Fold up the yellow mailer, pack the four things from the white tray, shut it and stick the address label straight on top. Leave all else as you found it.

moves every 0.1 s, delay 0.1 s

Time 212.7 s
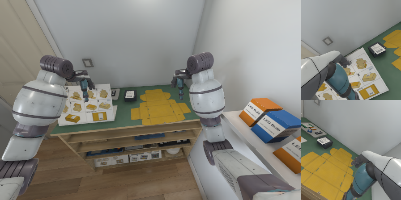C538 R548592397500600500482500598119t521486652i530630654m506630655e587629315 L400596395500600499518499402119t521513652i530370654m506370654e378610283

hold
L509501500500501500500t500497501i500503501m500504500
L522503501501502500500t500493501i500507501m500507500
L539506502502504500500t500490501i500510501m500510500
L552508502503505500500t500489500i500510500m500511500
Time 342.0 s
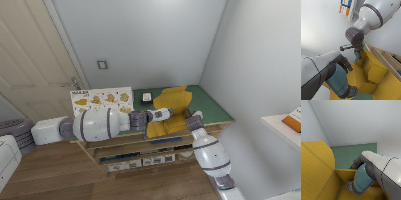C538 R582653402480568571596500528029t521533654i530582655m506583654e596657251 L520629371510568572407532483056t521481653i530404654m506404655e378585300

R495497508506503497500 L467518460515487517500e494528478
R495498507505502497500 L470526460515488516500e499534479
L472531460514488515500e502538478
R499499502501501499500 L473532460514488515500e505539478
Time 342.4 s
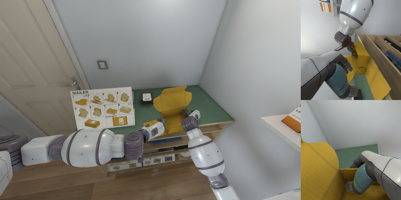C538 R580652405485564576597494524029t521533654i530582655m506583654e593658252 L505636355484552584405515472056t521481653i530404654m506404655e376598291

L475530463513489514500e507536478
L479528468511490512500e508532481
L487518480507493508500e507520488
R500500500
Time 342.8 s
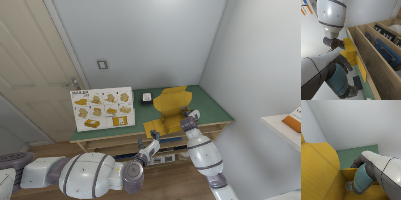C538 R580652405485563576597494524029t521533654i530582655m506583654e592658252 L494647341464533587408505461056t521481653i530404654m506404655e377609283

hold
hold
hold
hold
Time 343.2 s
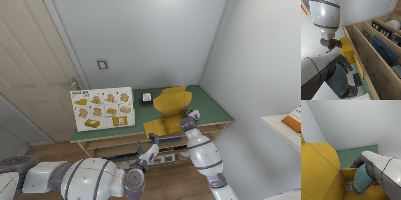C538 R580652405485563576597494524029t521533654i530582655m506583654e592658252 L494648341462531587409503460056t521481653i530404654m506404655e378610283

hold
R500499500 L500499500
hold
hold
hold
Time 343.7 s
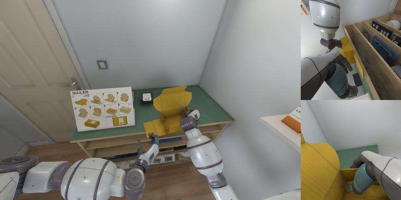C538 R580652405485563576597494524029t521533654i530582655m506583654e592658253 L494647341462531587409503460056t521481653i530404654m506404655e378610283

Rt501504500i500497500m500498500 L501513497
Rt501508500i500494500m500495500 L502528494
Ri500494500 L502544492e506518489
Rt500506500i500493500m500495500 L501551494501500500500e508518490
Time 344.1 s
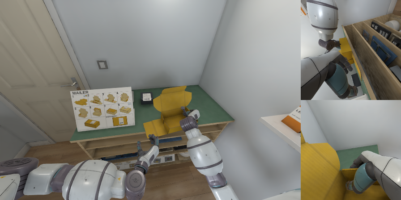C538 R580652405485563576597494524020t522538654i530578655m506580654e592658252 L494655339462531587409503459056t521481653i530404654m506404655e379615280

R500503500t500505500i500493500m500495500 L499551501e507515492
R500506501t500505499i500493499m500495500 L497543510e505509495
R500508501501500500500t500506499i500499499m500495500 L494527521e501500502
R500508501t500501500m500495500 L492513527e498493506
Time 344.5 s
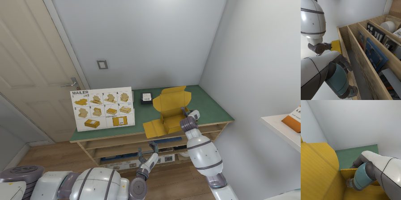C538 R580653406486563576597494524008t522544653i530572655m506574655e592658252 L494674341462530587409503459056t521481653i530404654m506404655e382619279

R501511500m500495500 L492504528e496490508
R501512501t500504498i500497499m500499499 L493500525
R500512501t501516495i500490497m500496498 L496499516
R500511501t502525491i500484495m500493496
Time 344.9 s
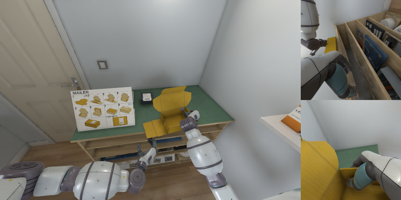C538 R580654406486565575597493524006t522545653i530572654m506571655e593658254 L491676352462530587409504459056t521481653i530404654m506404655e382616282

Rt502527489i499483493m500491495
Rt502527489i499483493m501491496
Ri499483493m501491496
hold
L501499503
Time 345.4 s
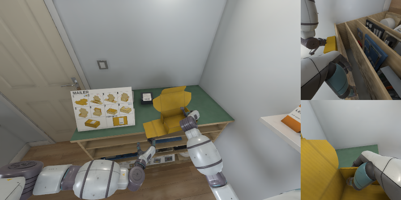C538 R580654406486566574597493524003t523547653i530570654m506571654e593658254 L491675352462531587409504459056t521481653i530404654m506404655e381616282

hold
L501499503
hold
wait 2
L498491499
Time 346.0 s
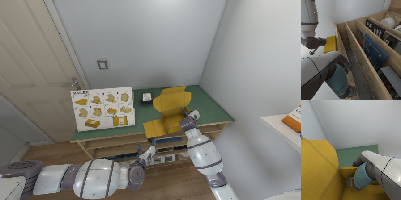C538 R580654406486566574597493524003t523547653i530570654m506571654e593658254 L491675352462531587409504459056t521481653i530404654m506404655e381616282

L496480498500501501500
L498466501500507501500e481474505
L504457506499515500500e475459510
L513450514499523500500e472448514
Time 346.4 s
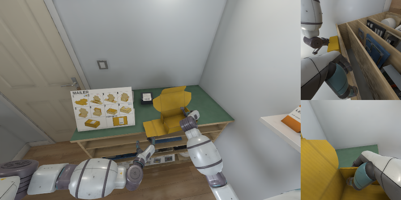C538 R580654406486566574597493524003t523547653i530570654m506571654e593658254 L490665352468530590406503465056t521481653i530404654m506404655e374606283

L522450518499528500500e477444517
L532454522500530500500e487445522
L539459524500528500500e499451527
L545468522499519500500e516467534
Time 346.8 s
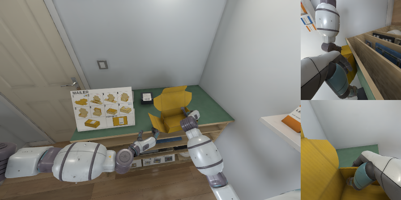C538 R581654406486566574597493525003t523547653i530571654m506570654e593658254 L502646359503530595400502502056t521481653i530404654m506404655e369585292

L547474518e529480539
L545476514m499498499e533484538
L539475513e531482533
L532485514497497500500e531486529
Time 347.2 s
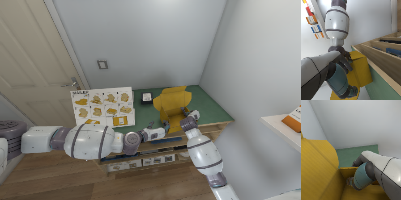C538 R580654406486566574597493525003t523547653i530570654m506570654e593658253 L520634366514531594401503514056t521480653i530404654m506404654e381577306

L528499516494494500500e534493527
L524510522490489500500m500499501e539495528
L520515528486484501500m501501501e542495527
L515518529483481500500i500496500e541497524
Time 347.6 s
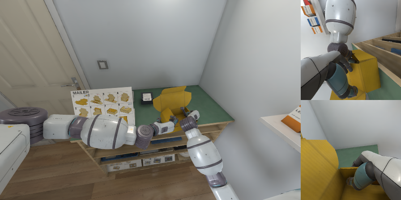C538 R581654406486566574597493524003t523547653i530570654m506571654e593658254 L530634373504540592400504503056t521480653i530406654m505402654e396574318

L510520528483480499500i500496501e537500518
L504522525484481498500
L500521523486484498500i501498501
L500523515491490499500
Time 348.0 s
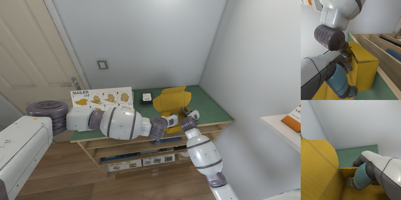C538 R580654406486566574597493524003t523547653i530570654m506570654e593658254 L532643383482560578403503476057t521480653i529402655m506404655e408576323

L502524508i501501500
L504526502e507515499
L505523502i501502499e507512499
L504515502
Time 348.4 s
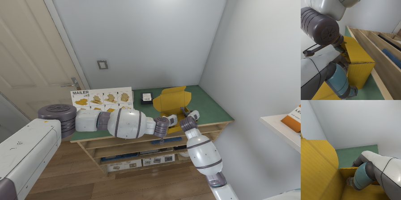C538 R580654406486566574597493524003t523547653i530570654m506571654e593658254 L533652385478564574405502470057t521480653i530402655m506404655e412581323

hold
Li500502500
L500502501500500500500i500503500
hold
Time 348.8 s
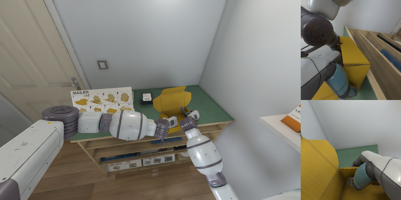C538 R580654406486566574597493524003t523547653i530570654m506571654e593658254 L533654385478564573405502470058t521481653i531402654m506404655e412582323

R500509502 L500502502i499501500m500502500
R499505503503501502500 L497502506499501503500i499500500m500505500
R497500505501500501500 L494502511497503506500m500505500
R496500509 L491501516496504508500m500505500
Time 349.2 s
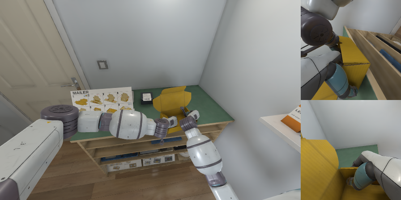C538 R580654406486567573597494524003t523547653i530571654m506571654e592658255 L532655386478565572404498472056t521481653i530401655m506407655e412579324

R495500511502500500500 L489501517495503508500t500495500i500503500m500501500
R495500510e496499508 L489501516495503508500t501484498i500510499m500504499
R495500509e497499509 L489501516495503508500t501483498i500511499m500504499
R496501510501501501500e496499509 L489501517495504508500t501484497i500513498m500507498
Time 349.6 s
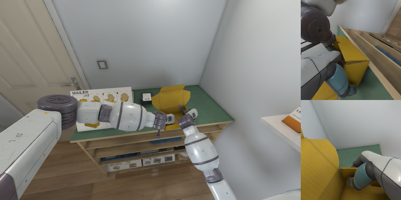C538 R578654410487566574597493524003t523547653i530571654m506570654e590658258 L528655392474567569404486478044t521472652i530404654m506410654e414568327

R495501511 L490501517495504507500t502486498i499514498m500508498
R494501512 L488502517494504507500t501485497i500515498m500508498
R494502511 L488503517494503507500t500485497i500516498e512472508
R494501511500500500500 L492500516497502505500t500486497i500510499m500505500e511478506
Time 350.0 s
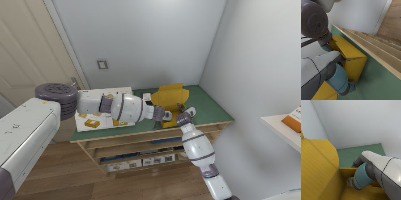C538 R576654415487565575597494523003t523547653i529571654m506570654e587658263 L523655399471569566404475484026t523463651i530416653m506418652e417557330

R495501511 L495500513t500486497i500509499m500505500
R495501510 L496500511499501500500t500485496i500509498m500506500
R494500509500500500500 L496501510t500483495i500511497m500506499
R494501507 L497501508t500482495i500513497m500505499
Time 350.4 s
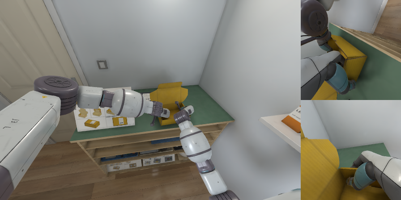C538 R574654420487565575597494522003t523547653i529571654m506570654e584657267 L520655405471569566405473486018t523460651i530418653m506425652e418554330

R495501506 L498501506t500482494i500514496m500504499
R496501503 L499501504502501497500t500481494i500513497m500504500
L501501500503501493500t500480493i500512496m500504499
L501502498504501490500t500480493i500511497m500504499
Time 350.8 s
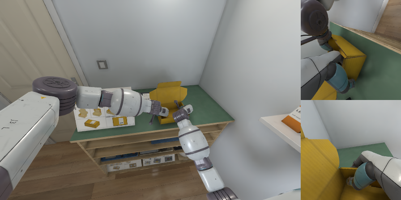C538 R573654421488565575597494522003t523547653i529571654m506570654e583657269 L519655407474569567404478486009t522456651i530425652m506430652e415557329

L501501498504501489500t501479493m500504499
L501501498504501490500m501504499
L502501498505501490500t502480493i499507498m501505499
R497501499500500500500 L503502499505501489500t502480493i499508498m500506498
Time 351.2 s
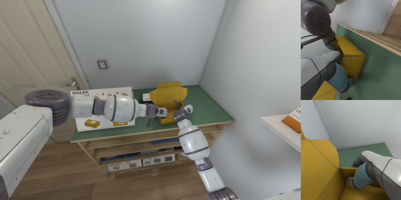C538 R573654422488565575597493522003t523548653i529572654m506571654e583657269 L519655406484568571401492485004t521454651i530429652m506430652e406568324

L503502499505501489500m500507497
L502502499505501490500t503479493
L502502499504501490500i500506498
L502502499503500493500m501508496
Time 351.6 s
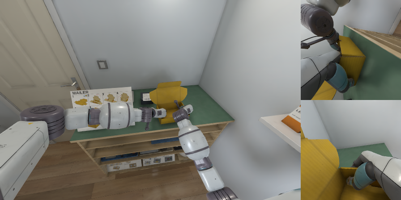C538 R574654422488566575597493521003t523548653i529572654m506571654e583657269 L519655406493566575401506485004t520454651i529430652m506430653e399581317

Li500505498
Lt505480493m500510495
hold
Rt500523491i500483494m500492496 L503501499t505482494i500503499m500509496
R496501499500498500500t500519493i500486495m500493497 L502501497501500500500t504486496i500501500m501508496e500502499
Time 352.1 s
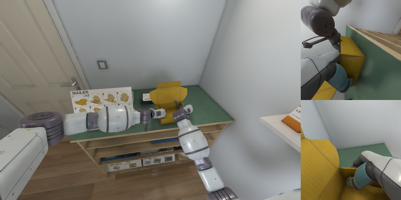C538 R574654422488566575597493521003t523548653i530572654m506571654e583657269 L518655406494565576402509485004t519454651i529430652m505429653e398584316

R495501498500496500500t499516494i500487495m500494497 L502500494502500500500t504489497i500499500m501507496e498506497
R495501498500495500500t499513495i499488496m501495498 L502500491503499500500t504491498i500498501e497511494
R496501497501495501500t499512496i499489497 L502501490503498499500t504492498i500497501m500506497e497514493
R496499498501495501500t499511496i499490497 L502500491503498499500t504493498i500501499m500505497e498513493
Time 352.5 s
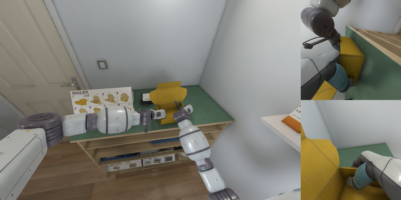C538 R573654421485566574596493526004t523547653i530572655m506571654e586657268 L518655404493563577402509484006t520455652i529428653m506430653e397586314

R497500498500496500500t499511496m500496498 L501501492503498500500t503493498i500501499m500504498
R497501499t499510497i500491497 L501504495t503494498
R498503499 L501508498501501499500
L501512499i500499501
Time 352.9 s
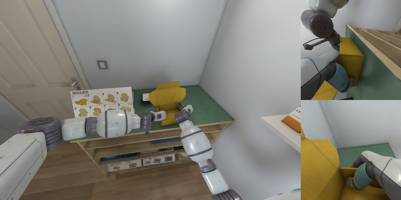C538 R572654421482565574595493529004t523547653i529572655m506571654e587656267 L518655402491561578402509482007t521456652i529429652m506430653e397589313

Rm500497499 L500515499m500503499
L500517499502501499500t502492498m500500501
Rt498509497 L499519500
L499519500505502500500
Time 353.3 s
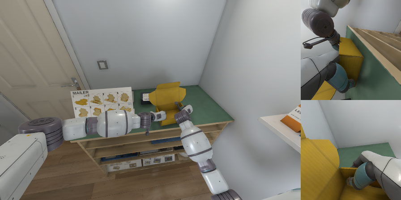C538 R572654421482565574595493529004t523547653i530572655m506571655e587657268 L518657402493565576402511482008t519457652i529428653m506430653e397589313

Ri500491497
hold
hold
hold
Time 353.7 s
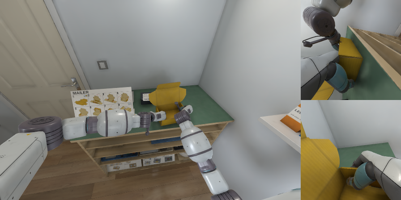C538 R572654421482565574595493529004t523547653i530573655m506571655e587657267 L519658402494567574402511481008t519457652i529428653m506430654e397588314

R499500501t499504498i500496498m500498499 Lt503493499
R500498500t500499500i500499500m500499500
Ri500501500m500501500 Lt504491498i500501499m500502499
R499497501
R499490500t500499500i500501500m500501500e504498502
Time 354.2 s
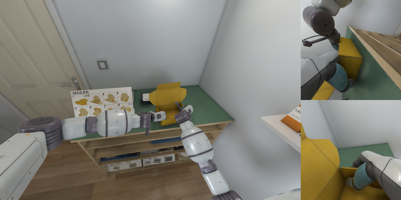C538 R572654420482565574595493529008t523545653i530575655m506573655e588657267 L519658402494567574402512482008t519457652i529428653m506430654e397588314

R500482499m500501500e505497504 Li500501500
R502478498496501499500t500495500i500504499m500505499e504496511
R503480497490501499500t499491500i500507499m500509499e503494518 Lt503492498
R505478496485501498500t499489500i500510499m500510499e502490528 Lm500503499
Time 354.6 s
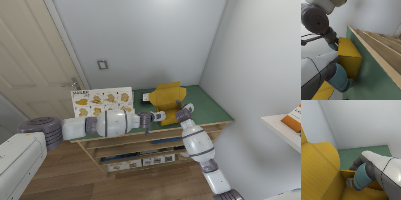C538 R573647418483568572595493529014t523543653i530577655m506576655e590655271 L519658402495567574402512482007t519456652i529428653m506429654e397588314

R507474494481502497500t499491500i500506500e502487535
R511476492479502496500
R513480492478502496500
R515489495481501497500i500499500
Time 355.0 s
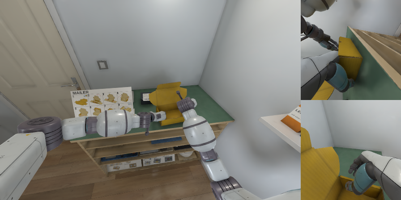C538 R576638414488584553596497528032t522533653i530585654m506585654e590650284 L519658402495567574402512482007t519456652i529428653m505429654e397588314

R514497498486501498500m500499500
R509502500492501499500
hold
hold
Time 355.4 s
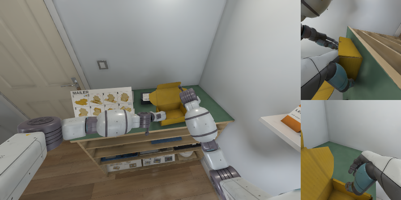C538 R580636411490592539596499527031t522532653i530584654m506584654e591647289 L519658402495567574402512482007t519456652i529429653m505429654e397588314

R500501502
hold
hold
R501503503
R501504504
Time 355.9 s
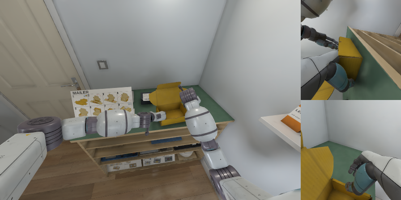C538 R581636411490592539596499527031t522532653i530584654m506584654e591647289 L519658402495566575402512482007t519456652i529429653m505429654e397588314

R501504504
hold
hold
R500505502
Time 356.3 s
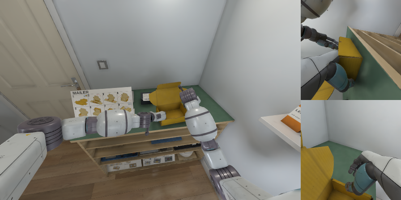C538 R581636412490592539596499527031t522532653i530584654m506584654e591647289 L519658402495566575402512482007t519456652i529429653m505429654e397588314

R500509502
R500511502499500500500
R500512502t499499500
R500512502e503501496
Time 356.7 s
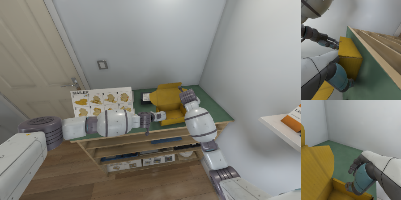C538 R581638412490592538596499527031t522533653i530584654m506584654e591647289 L519658402494566574402511482007t519456652i529429652m505429654e397588314

R500515502499500499500
R501514503
hold
Rt495497501
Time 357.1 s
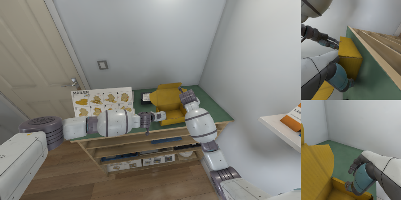C538 R581639412490592539596499527030t525533653i530584654m506584654e592647289 L519658402494567574402511482006t519455652i529429652m505429654e398588315

Rt494497501
hold
Rt493497501
L499514502508502502500t502494499m500503499
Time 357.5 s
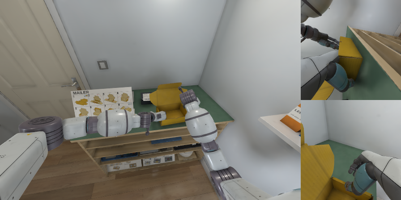C538 R581639412489592538596500527030t524533653i530584654m506584654e592647288 L519658402494567574402511482006t519455652i529429652m505429654e398588315

Rt492496501 L500510502505501501500t501498500m500501500
Rt492496501 L502505502501501500500t500501500m500499500
Rt491496501 L502504502i500499500
L502504502503501500500t500501499i500498500
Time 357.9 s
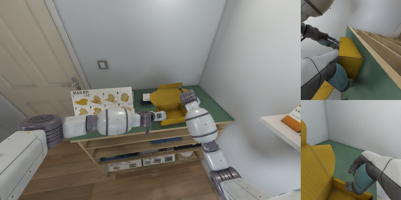C538 R581639412489592538596500527030t522533653i530584654m506584654e592647288 L519658401494569572402511482009t519457652i529429652m505428654e398586315

L501504501t500501500m500499500
R500512502t492495500 Lt500503500i500496500m500497500
R500505502499500499500 L501505501502500501500t501508500i500492501m500491500
R500496501 L501504501t502511501i501487502m500488500
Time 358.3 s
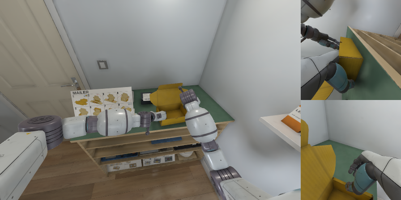C538 R581639412489592538596500527032t520532653i530584654m506584654e592647288 L519658401494568573402512482017t519461652i529424653m505424654e398587314

R501488500 L501498501t502513501i501485502m500487500
R500482500501498500500t499499500 L500492500t501512501i501485501m500488500
R499488503502491506500t505502500 L500488499t501512500i500487500m501488500
R499497505503482512500t507503500 L500486498i500492500
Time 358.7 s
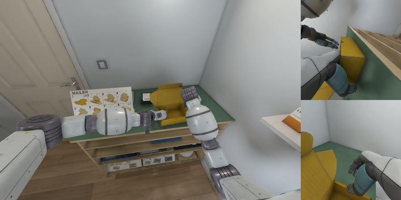C538 R580632412485591539595502532035t516529653i530584654m506584654e592646289 L519654401494567574402511482049t521476653i530405655m505408654e397585314

R500498507507474519500e518504478 L501478499i500497500e496482505
R502490508512469523500 L501468500i500501500m500499500e495473507
R506479505519468524500t501501500 L501463500e495469507
R507473502523468523500 L500466499498500500500e496469506
